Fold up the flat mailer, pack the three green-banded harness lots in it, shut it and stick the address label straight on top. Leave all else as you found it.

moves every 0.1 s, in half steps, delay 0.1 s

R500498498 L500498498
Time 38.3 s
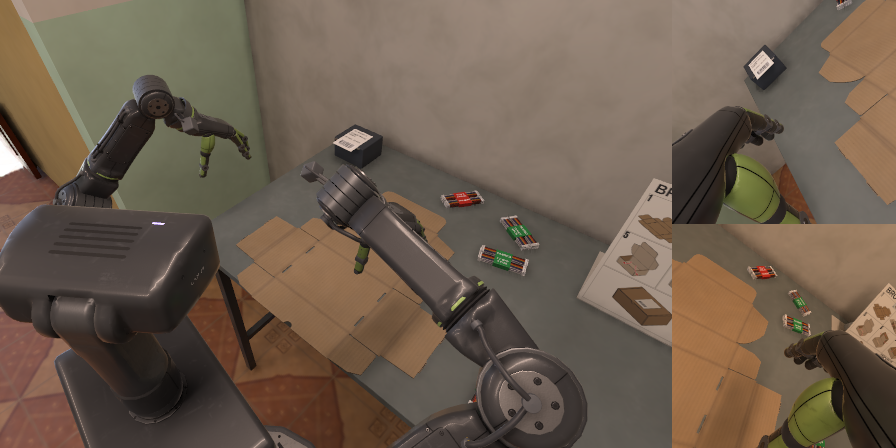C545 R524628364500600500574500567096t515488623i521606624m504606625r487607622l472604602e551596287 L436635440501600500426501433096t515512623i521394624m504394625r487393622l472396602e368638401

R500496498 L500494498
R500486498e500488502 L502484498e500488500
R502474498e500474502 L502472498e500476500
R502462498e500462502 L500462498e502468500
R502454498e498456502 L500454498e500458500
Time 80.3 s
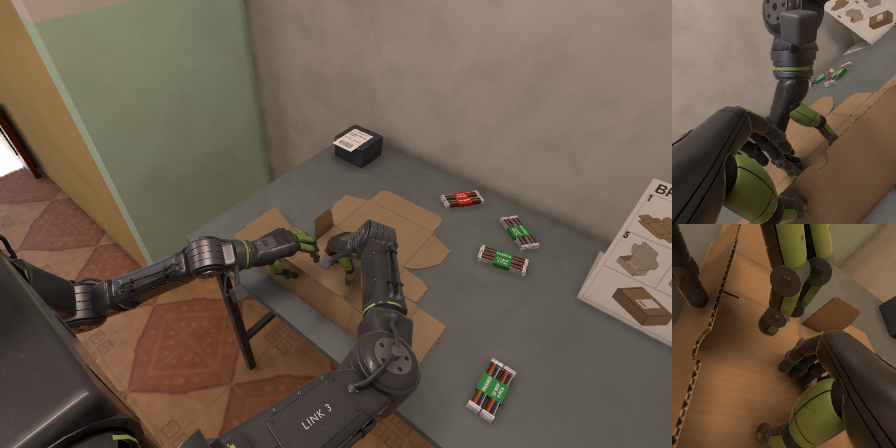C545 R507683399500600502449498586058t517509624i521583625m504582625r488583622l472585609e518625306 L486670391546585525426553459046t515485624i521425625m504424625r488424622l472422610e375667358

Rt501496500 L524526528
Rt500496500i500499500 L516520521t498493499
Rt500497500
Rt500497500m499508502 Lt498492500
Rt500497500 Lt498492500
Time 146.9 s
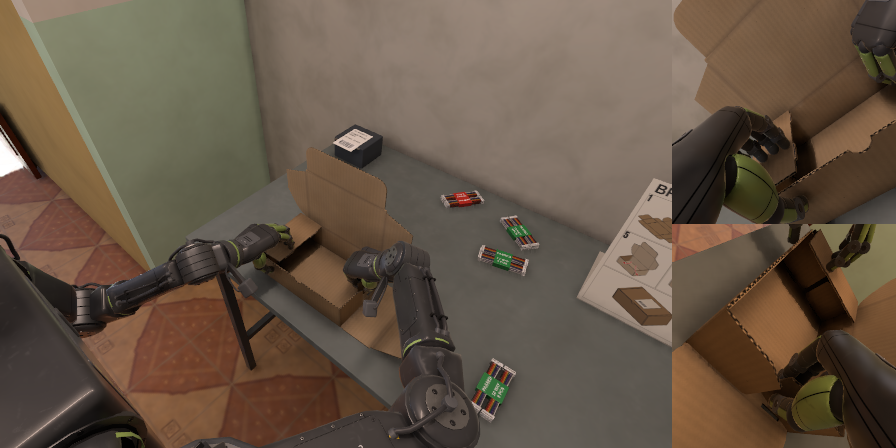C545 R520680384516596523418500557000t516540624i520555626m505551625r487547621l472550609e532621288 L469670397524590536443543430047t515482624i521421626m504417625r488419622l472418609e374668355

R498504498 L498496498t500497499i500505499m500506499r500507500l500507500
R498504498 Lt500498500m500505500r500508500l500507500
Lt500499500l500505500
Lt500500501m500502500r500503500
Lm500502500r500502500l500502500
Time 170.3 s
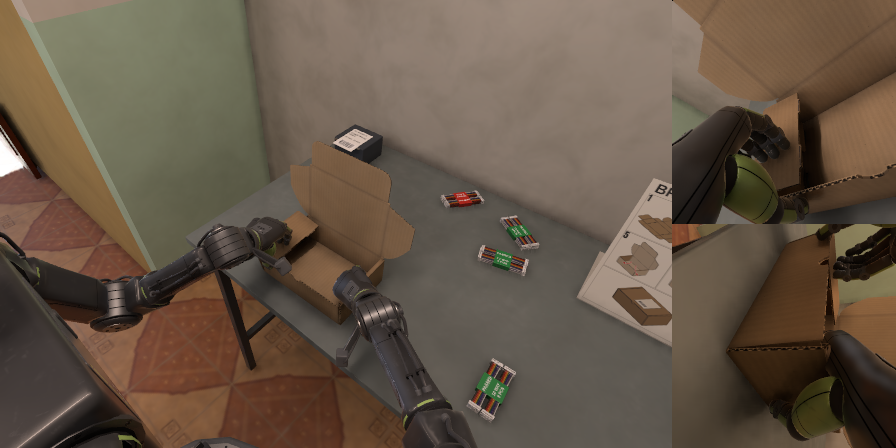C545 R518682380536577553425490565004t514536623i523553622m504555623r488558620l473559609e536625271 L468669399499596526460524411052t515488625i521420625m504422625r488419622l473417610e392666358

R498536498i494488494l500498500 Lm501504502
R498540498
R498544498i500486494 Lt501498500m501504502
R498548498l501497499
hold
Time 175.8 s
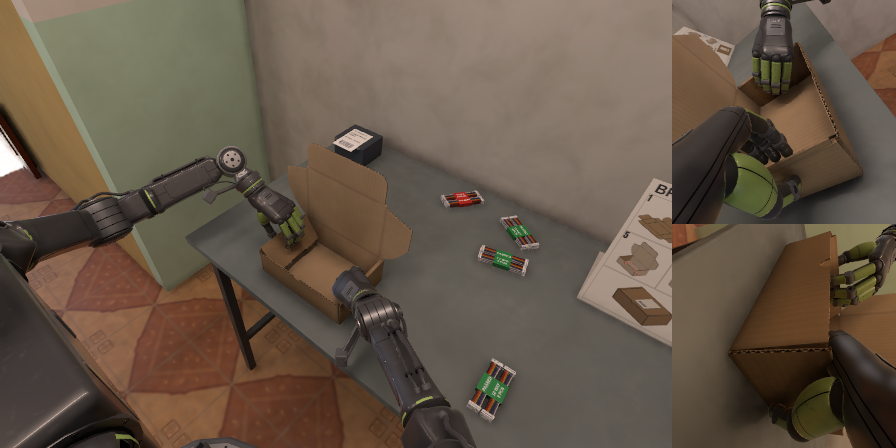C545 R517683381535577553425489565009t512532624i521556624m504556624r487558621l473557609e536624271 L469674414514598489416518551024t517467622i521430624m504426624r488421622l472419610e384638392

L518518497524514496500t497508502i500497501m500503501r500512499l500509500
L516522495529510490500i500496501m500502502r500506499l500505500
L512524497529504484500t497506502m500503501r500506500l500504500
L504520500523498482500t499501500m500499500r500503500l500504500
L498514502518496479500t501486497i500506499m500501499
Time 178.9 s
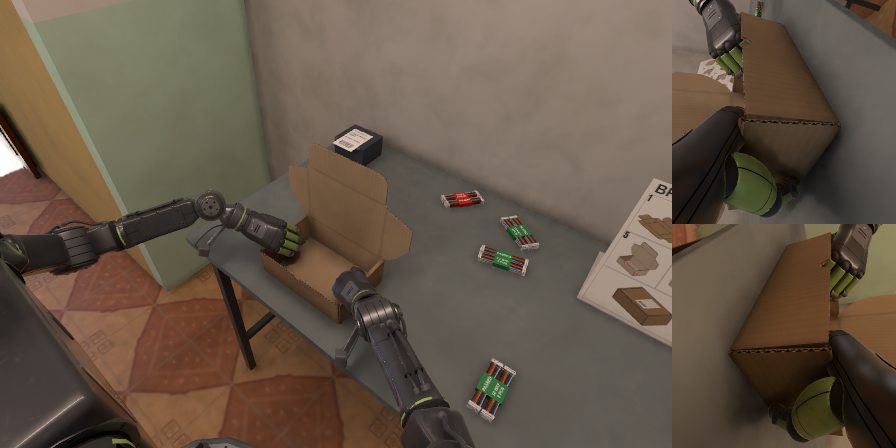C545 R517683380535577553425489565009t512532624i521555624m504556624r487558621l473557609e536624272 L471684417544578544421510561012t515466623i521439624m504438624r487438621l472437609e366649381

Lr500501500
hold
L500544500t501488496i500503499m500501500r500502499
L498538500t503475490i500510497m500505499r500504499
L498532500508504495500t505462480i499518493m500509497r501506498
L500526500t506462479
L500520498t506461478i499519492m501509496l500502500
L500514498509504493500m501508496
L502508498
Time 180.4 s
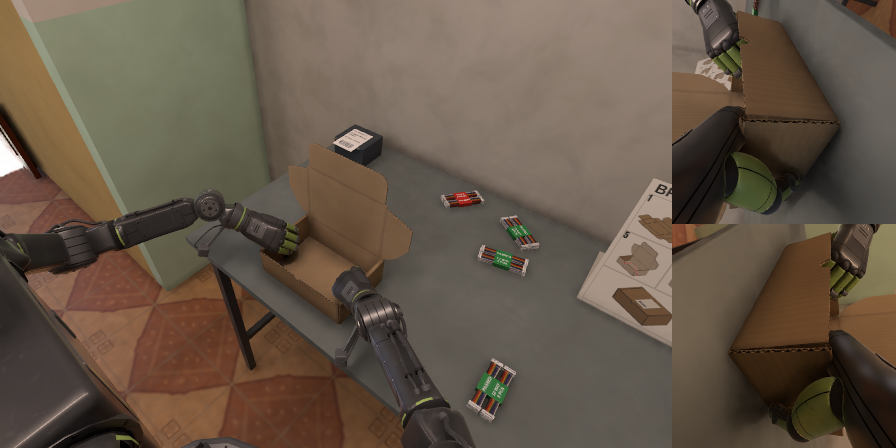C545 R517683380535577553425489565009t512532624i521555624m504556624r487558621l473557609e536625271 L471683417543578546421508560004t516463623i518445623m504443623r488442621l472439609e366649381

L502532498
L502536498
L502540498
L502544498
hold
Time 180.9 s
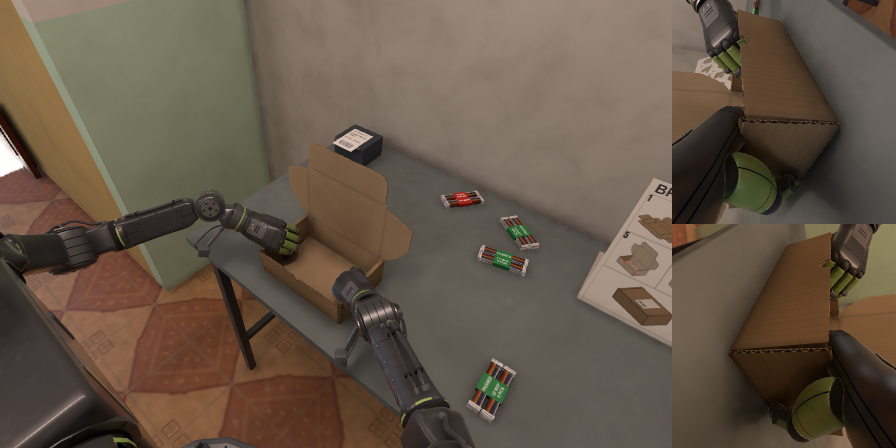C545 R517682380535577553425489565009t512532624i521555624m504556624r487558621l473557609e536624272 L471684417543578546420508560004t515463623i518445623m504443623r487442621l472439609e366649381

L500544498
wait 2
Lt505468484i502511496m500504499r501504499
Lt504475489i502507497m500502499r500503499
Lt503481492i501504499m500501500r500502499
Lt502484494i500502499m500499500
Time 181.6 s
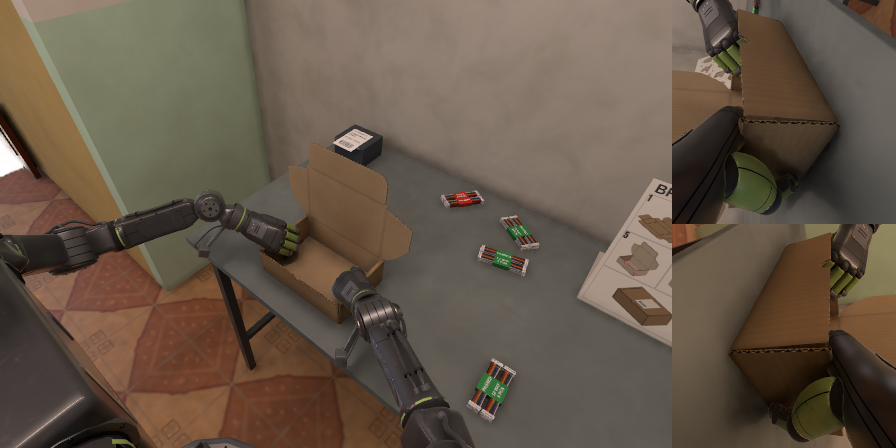C545 R517683380535577553425489565009t512532624i521555624m504556624r487558621l473557609e536624272 L471684417543578546420508560005t515463623i521444623m504442623r487441621l472439609e366649381

Lt502486495i500501499
Lt501488496i501500500r500501500
Lt501489496m500499500
Lt501490497i500499501m500499501
hold
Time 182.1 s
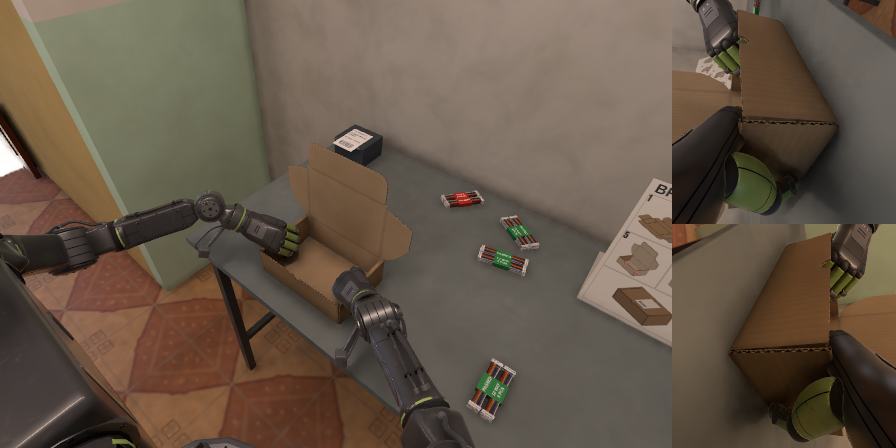C545 R517683380535577553425489565009t512532624i521555624m504556624r487558621l473557609e536624272 L471684417543578546420509560007t515464623i521443623m504441623r487441621l472439609e366649381

L500542498t501491497
hold
L500540498507506492500t502491498
hold
Li500499500
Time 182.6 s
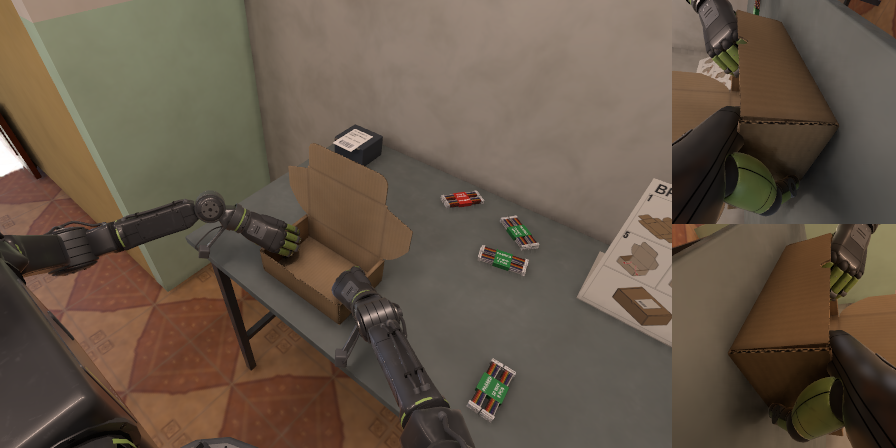C545 R517683380535577553425489565009t512532624i521555624m504556624r487558621l473557609e536624272 L471684417544578546421509560008t515465624i521443624m504440624r487441621l472439609e366650381

R502534494504496494500 L500530498504506496500
R502518496502496496500 L500514500500508498500
R500504498502494498500 L500504500500508498500m500499500
R498494498504494500500 L500496500500506498500
R498488498502496502500 L500492500498504498500
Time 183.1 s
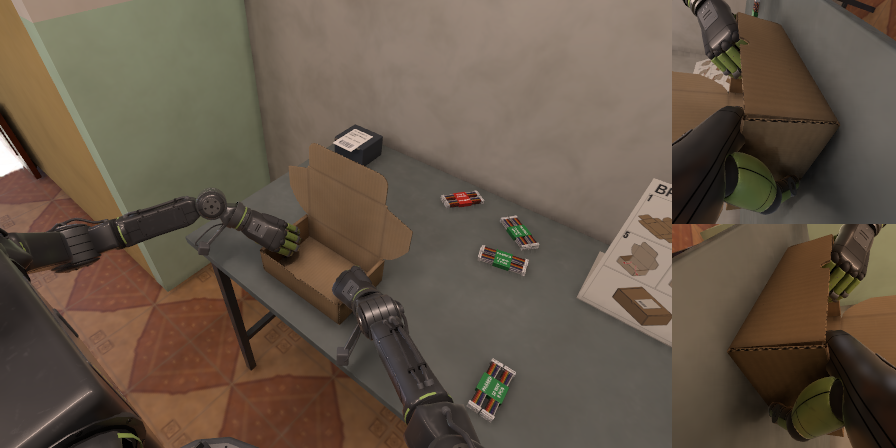C545 R517682380533579552424490564008t514533624i521555624m504556624r487558621l473557609e537622272 L471684418542580543422508562009t515464624i521442624m504440624r487441621l472439609e366649382

R496486498t502511497 L502490498496504498500i500501500m500501500l500502500
R496486498500498502500 L502488494496502500500t501493498
R496490498498498504500 L500488494496502504500t501494498i500500501
R496490498496498504500t501509498m500500501r500501500l499500500 L500480494491502509500t501495498i500499500m500499500r501500500l501500500
R496488498494498506500t501504499i500504501m500503501r500503501l499503500 L500468494489502515500t501500500i500497501m500498501r500498500l500497500
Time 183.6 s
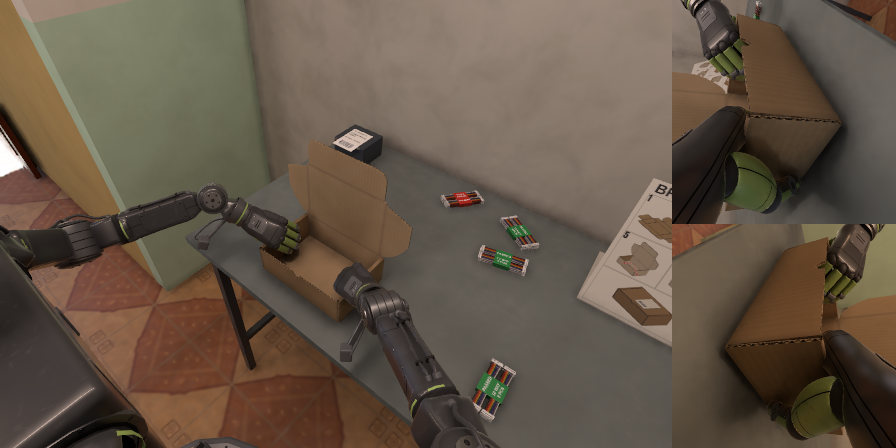C545 R517679380531581550423490563007t515534624i521555624m504557624r487558621l473558609e538618273 L471681417540583539422508563009t515465624i521441625m504440624r487441621l472440610e367647384

R494478498487498509500t500497500i500508501m500507501r500506501l499507500 L499458490484502519500t500507501i500493501m500494501r500494500l500494500
R492464497479498510500i500506501m500505501r500503501l500506500 L497450488482502525500t500505501i500496501m500497501r500495500
R490456493473498510500t500492501i500508501m500507501r500506500l500509500 L497448490480502527500t499510500i500492500m500493500r500492500l500492500
R493450491471498512500t500496500i500503500m500503500r500503500l500504500 L494448494478502526500t500503500i500499500m500499500r500498500l500497500
R494450494471500514500t500494500i500506500m500506500r500506500l500507500 L494448496476500528500t500507500i500493500m500493500r500493500l500492500
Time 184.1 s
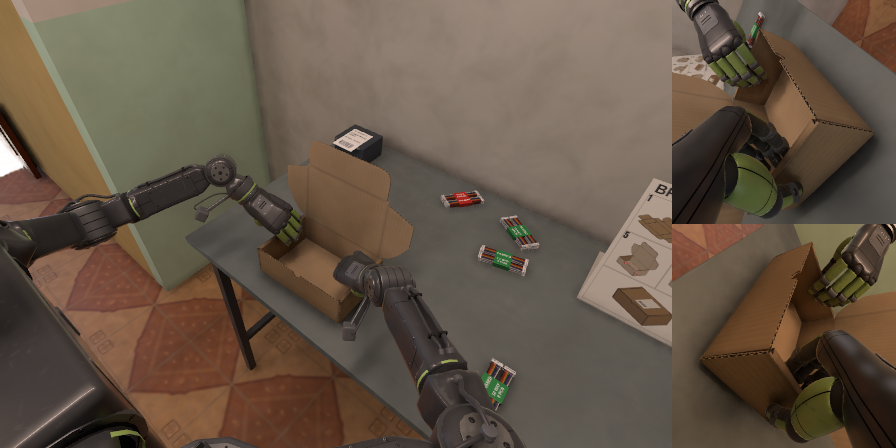C545 R515671379522591534423495563022t515528624i521565625m504565625r487566622l472568609e539611277 L469670415521595523422502563026t515474625i521433625m504433625r488433622l472431610e376638392

R496452494471502516500t500499500i500502500m500502500r500502500l500502500 L494448498476496528500t500501500i500498500m500498500r500498500l500497500
R496450494471502518500t500494500i500506500m500506500r500506500l500506500e493470536 L492446495480494523500t500506500i500493500m500493500r500492500l500493500
R499448492471504518500t500498500i500502500m500502500r500502500l500502500e494466532 L489444491485494515500t500501500i500499500m500499500r500499500l500499500
R497446490477506514500t500494500i500506500m500506500r500506500l500506500 L479438484489490507500t500507500i500493500m500493500r500493500l500493500
R499444484485506511500t500498500i500502500m500502500r500502500l500502500 L470434476494486504500t500501500i500499500m500499500r500499500l500499499
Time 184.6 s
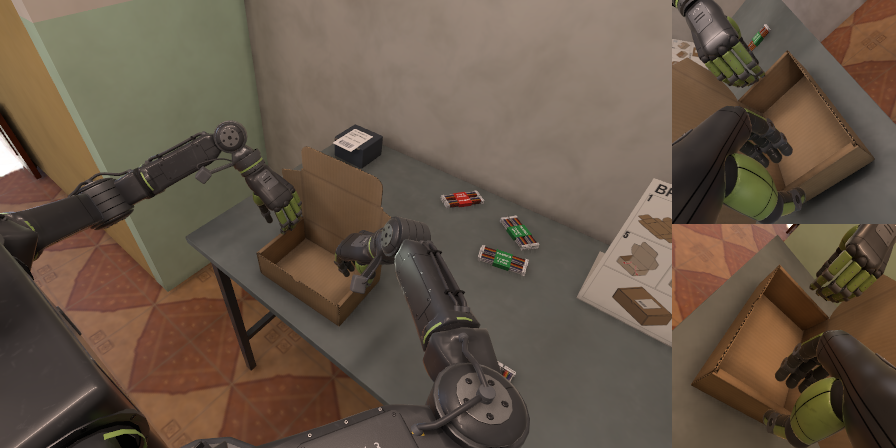C545 R514658376508599509425500566033t515523624i521571625m504571625r487572622l472574609e538603284 L466655412504600506419500558036t515479625i521428625m504427625r488427622l472425610e382630396

R504440474491510509500t500493500i500506500m500507500r500506500l500506500 L459430465494482502500t500507500i500493500m500493500r500493500l500493499
R513438463495516508500t500498500i500502500m500502500r500502500l500502500 L451426458492476499500t500501500i500499500m500499500r500499500l500499500
R524436450498520506500t500493500i500507500m500506500r500506500l500506500 L444424449492470497500t500508500i500492500m500492500r500493500l501495500
R531432438500526506500t500498500i500502500m500502500r500502500l500502500e520464427 L434418443492466495500t500502500i500499500m500499500r500499500l500499500e462492497
R538428427502532506500t500493500i500506500m500507500r500507500l500506500e517462409 L425414434490462493500t500508500i500492500m500493500r500492500l500493500e414472493
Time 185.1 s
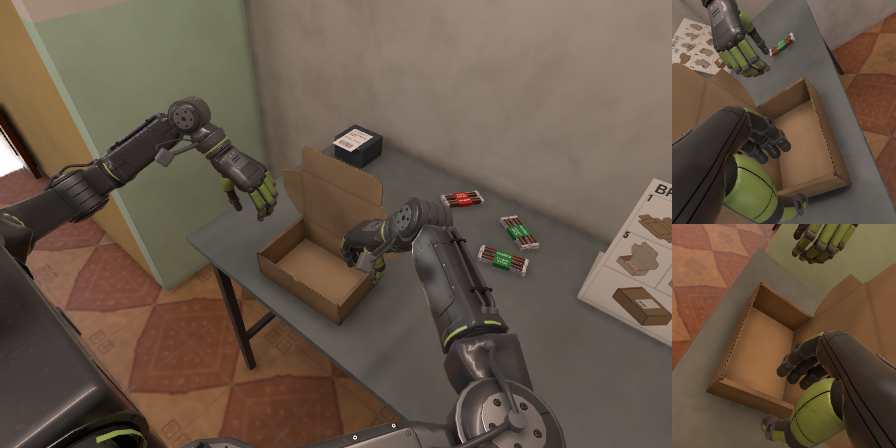C545 R518641365502600504436498577047t515516624i521578625m504578625r487578622l472581609e542595272 L452635401505600502407504537051t515486625i521420626m504420625r487420622l473419609e368628397

R545426417504534506500t500498500i500501500m500502500r500502500l500501500e512468397 L419414429490458493500i500495500m500495500
R551420408505538508500t500493500i500507500m500506500r500507500l501504500 L440436447494470496500r500495500
R554420402505540508500i500505500l500503500 L476474476496488498500l500498500
R542442429504530506500r500504500 Ll500499500
R518478471l500502500
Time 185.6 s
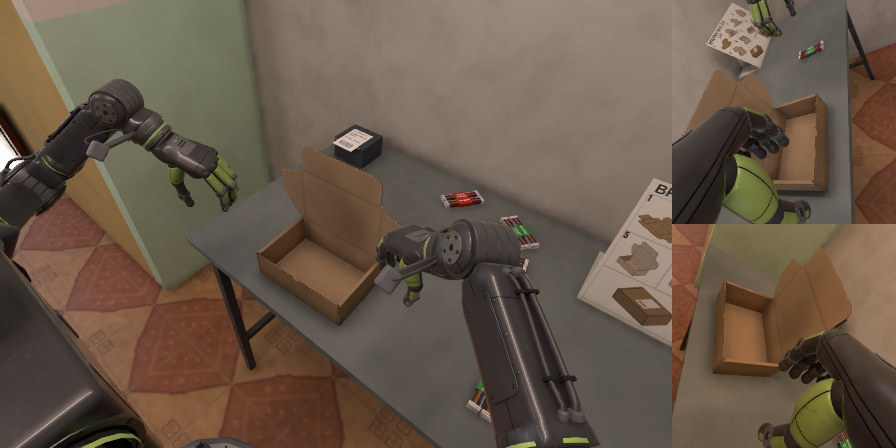C545 R530622342497599510465490593061t515509624i521585625m504585625r487586622l473586609e542589243 L441622390509600499402509517062t515492625i521415626m504415625r487414622l472412609e353621396

L500500502
R498500502500500500500l500501500
hold
R498498496500500500500
R498498498
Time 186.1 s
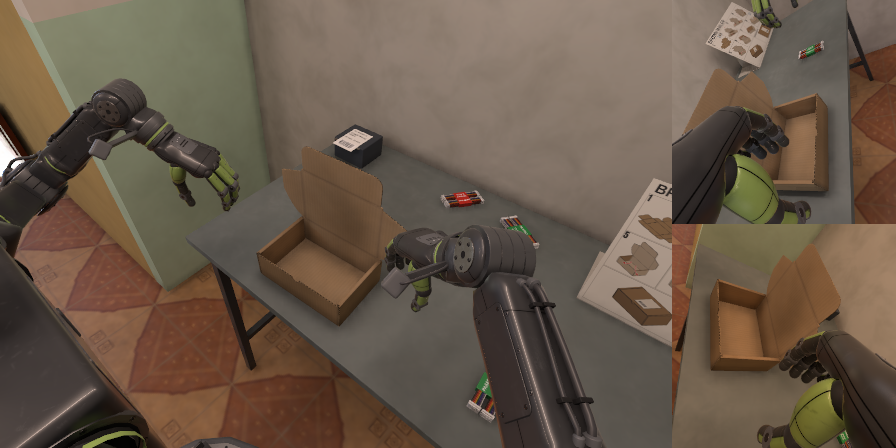C545 R531622342497599510466490593062t515508624i521585625m504585625r487586622l473588609e542589242 L441622390509600499402509517062t515492625i521415626m504415625r487414622l473412609e353621396

hold
L498496496
L496496496
L496496496
hold
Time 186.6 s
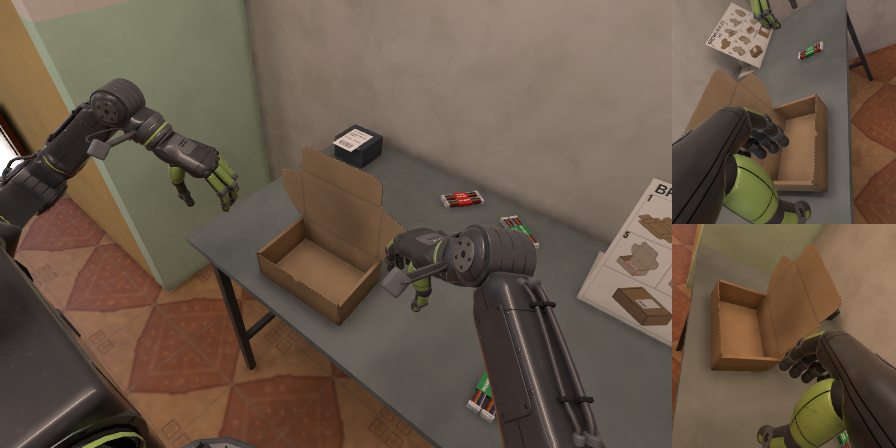C545 R531622342497600509466490593062t515508624i521585625m504585625r487586622l473588609e542589242 L441622390509600499402509517062t515492625i521415626m504415625r487414622l473412609e353620396

hold
hold
B503500500
B511502501
B521503502
B530505503
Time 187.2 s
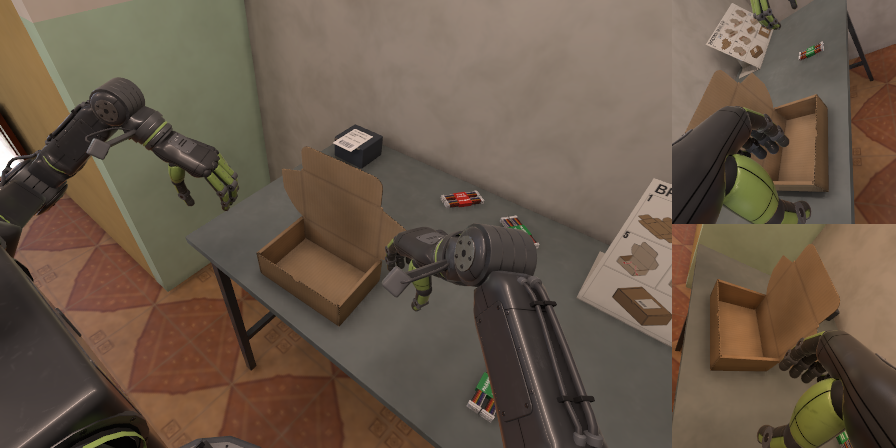C545 R532621344497599510465490593062t515508624i521585625m504585625r487586622l473588609e545589247 L442621391509600499402509517062t515492625i521415626m504415625r487414622l473412609e355620399

B538506504
B545507504
B551507504
B555508505
B557509506
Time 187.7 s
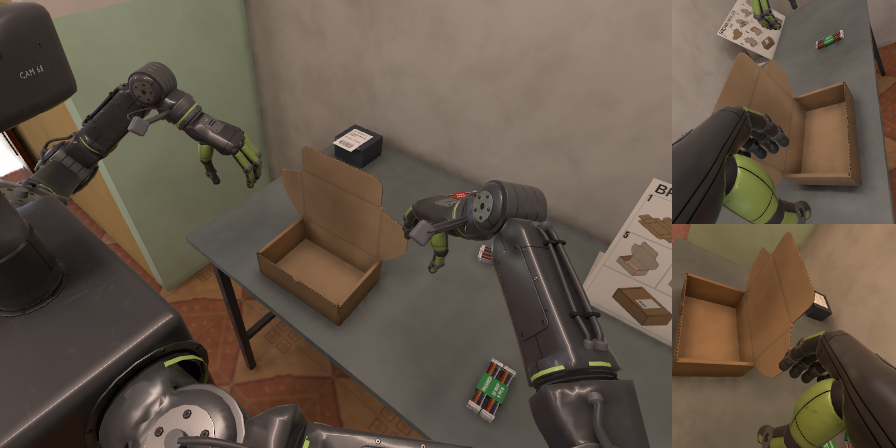C545 R542622364497600509464490593062t515508624i521585625m504585625r487586622l473588609e555589264 L451622410509600499402509516062t515492625i521415626m504415625r487414622l473412609e364620415

B557509506
B556508505
B552508504
B547507504
B541506504
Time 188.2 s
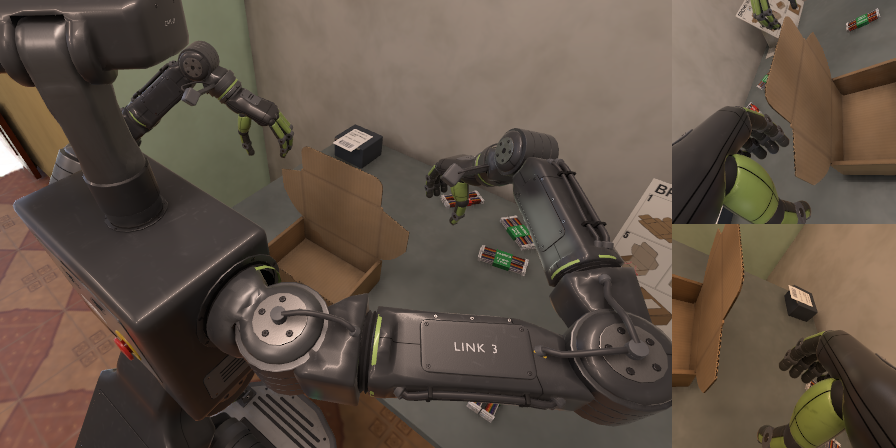C545 R557622395496600509462490592062t515508624i521585625m504585625r487586622l473588609e573589297 L465622439509600499401509514062t515492625i521415626m504415625r487414622l473412609e378620444

B533505503
B524504502
B514502502
hold
hold
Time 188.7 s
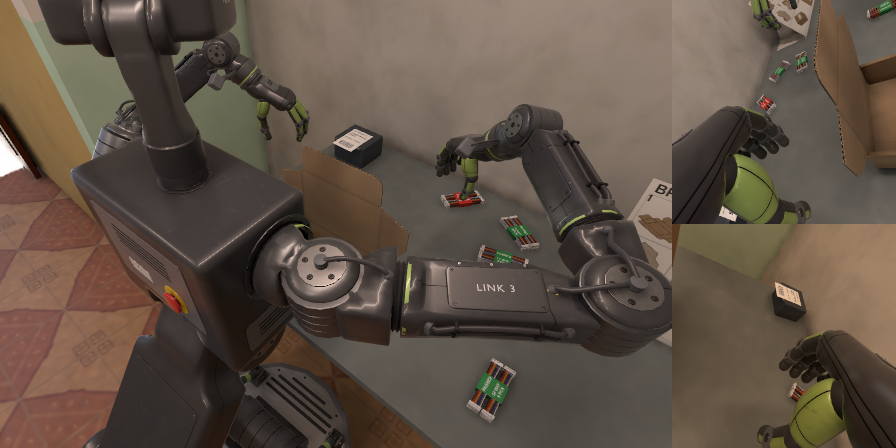C545 R563622408496600509461490592062t515508624i521585625m504585625r487586622l473588609e579589308 L471622452509600499401509513062t515492625i521415626m504415625r487414622l473412609e383620453

hold
hold
hold
hold
hold
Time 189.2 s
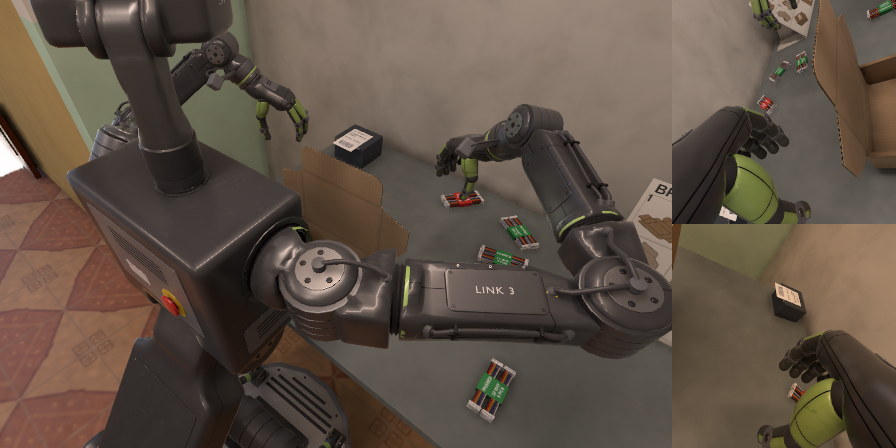C545 R563622407496600509461490592062t515508624i521585625m504585625r487586622l473588609e579589308 L471622451509600499401509513062t515492625i521415626m504415625r487414622l473412609e383620453

hold
R532530499498518502500i500501500m500501500l500501500
R566566503496538506500t500499500m500502500r500501500
R580582502495546508500i500501500
R580580502495546508500i500501500r500502500l500501500
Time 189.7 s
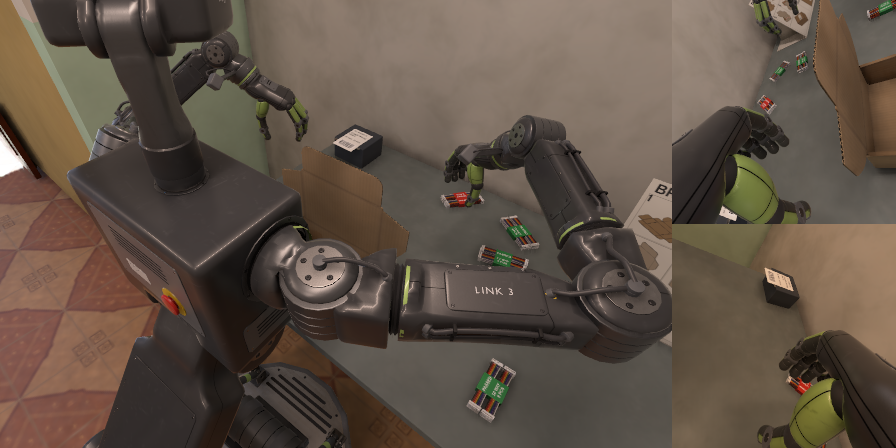C545 R572631408494600508478491597063t515508624i521586625m504586625r487586622l473589609e579592307 L471622451509600499401509513062t515492625i521415626m504415625r487414622l473412609e383620453

R580580502496546506500t500499500i500501500
R578578502496546506500t500498500i500502500m500501500e503516510
R578580502496546506500i500501500e503512518
R580580504496546506500i500501500m500502500r500501500l500502499
R580580504494546506500m500501500
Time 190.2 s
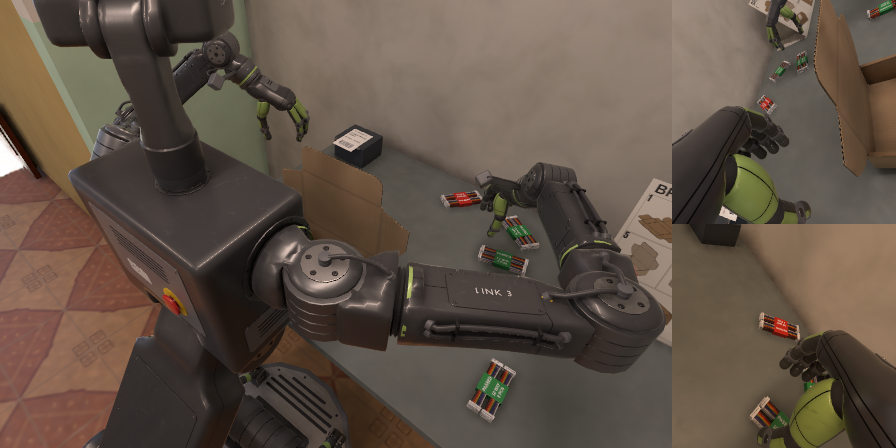C545 R592651409490599506516495599066t515506624i521588625m504587625r487588622l473589609e579596309 L471622451509600499401509513062t515492625i521415626m504415625r487414622l473412609e383621453

R574574502496544506500
R546544502498528502500l499503499
R516514499
hold
hold
